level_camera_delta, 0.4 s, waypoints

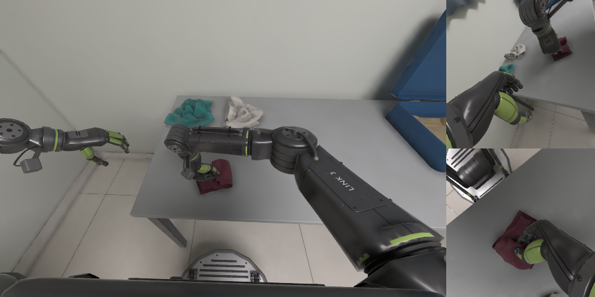R -25 530 320, 79 59 19, -57 81 -14, 3, tips 16 42 122, 21 59 125, 4 59 124, -12 56 122, -28 57 109. L -359 433 329, 16 98 12, -77 20 -61, 60, tips 15 -10 125, 21 -84 126, 4 -84 125, -12 -85 121, -28 -87 109. Base. Head 1 50. Camera 1332, 0 77 64, 100 0 0

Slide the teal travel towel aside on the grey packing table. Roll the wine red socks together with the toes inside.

R500504500500500500497t499500500i500498500m500500500r500503500l500504500 L500500500500500500501t500501500i500500500m500500500r500500500l500500500 B500500500
